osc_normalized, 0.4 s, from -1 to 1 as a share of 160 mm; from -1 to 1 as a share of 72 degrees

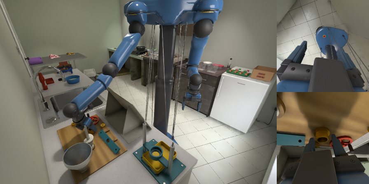R 516 -435 44, -42 7 -90, -16 -99 0, 52. L 227 205 77, 10 0 -99, 0 -100 0, 94. Base. Camera 1078 6 634, -87 -19 -46, -21 98 -2

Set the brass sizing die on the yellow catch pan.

[0.001, -0.001, 0.002, 0.000, 0.000, 0.000, 0.08, 0.000, 0.000, 0.000, 0.000, 0.000, 0.000, -1.00, 0.000, 0.000, 0.000]
